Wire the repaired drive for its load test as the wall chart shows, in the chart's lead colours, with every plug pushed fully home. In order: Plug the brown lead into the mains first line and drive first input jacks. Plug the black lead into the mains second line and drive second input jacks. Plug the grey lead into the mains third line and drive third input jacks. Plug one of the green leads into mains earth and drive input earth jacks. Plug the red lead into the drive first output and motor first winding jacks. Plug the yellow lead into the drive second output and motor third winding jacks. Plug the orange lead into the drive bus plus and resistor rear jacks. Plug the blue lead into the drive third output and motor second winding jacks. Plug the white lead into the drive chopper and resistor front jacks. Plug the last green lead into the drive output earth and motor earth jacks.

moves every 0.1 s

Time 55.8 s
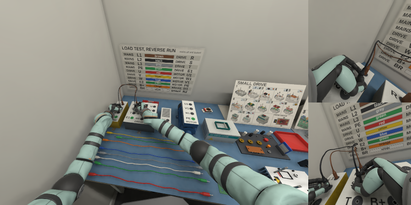C541 R468625381418546534534490594001t516529590i516549591m506538553e550603294 L443627386561540568575496434002t514473590i516455593m506462553e429614267 E493536

R500508500 L499509499
R501511500 L499511500500500501500
R501512500 L499513500
R501513501 L499513501
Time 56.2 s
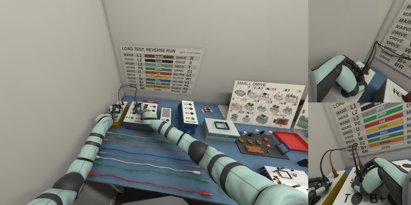C541 R468628382418546534534490594000t519531589i516549591m506538553e548603295 L443630387561540568575498434002t516473590i516455592m506462553e429614268 E493536

R502512501 L498513500
L498512500
R502508501t499515491i503482489 L498511500t501482491i504518487
R502503500t499505498i501493497e506501502 L499505499t500494497i501507496e497502497
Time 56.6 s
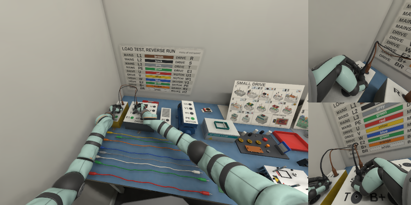C541 R468628382418546534534490594000t520531588i516549592m506538553e547603295 L442630387561540568575498434002t517473589i516454593m506462553e429613269 E493536

R502497499t499499500i500499500e509500502 L500499498t499501500i500499500e497503497
R502496499t499498500i500501499e505501500 L500498498t499502500
Rt500498500i500501499 Lt499502500i500499499
R501497498t500498500i500502499 Lt499503500i500498499
